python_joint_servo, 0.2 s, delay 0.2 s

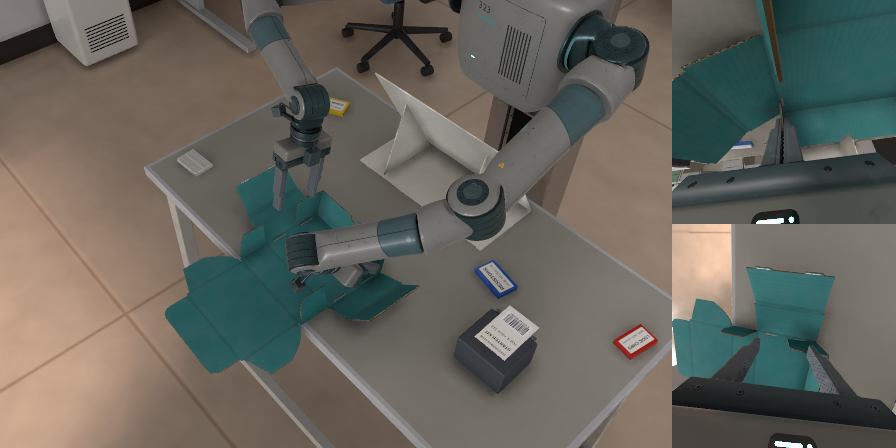R joints 88 37 -105 113 -110 74 -8, 591 -163 100, 20 0 -98, -98 3 -20, 88. L joints 73 7 -95 46 -69 108 -140, 564 75 46, -70 2 -71, -3 -100 0, 2. Torso joints 765. Base. Camera 1270 761 1285, -44 -50 -75, -76 65 1
right.servo_j([1.536, 0.644, -1.824, 1.965, -1.912, 1.293, -0.148])
right.gripper.move(0.088)
left.servo_j([1.276, 0.117, -1.664, 0.804, -1.212, 1.890, -2.445])
left.gripper.move(0.002)
torso.move(0.765)
base.move(0.000, 0.000, 0.000)

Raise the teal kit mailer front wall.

right.servo_j([1.526, 0.644, -1.832, 1.967, -1.935, 1.284, -0.137])
left.servo_j([1.273, 0.123, -1.661, 0.821, -1.212, 1.877, -2.438])
left.gripper.move(0.055)
torso.move(0.764)
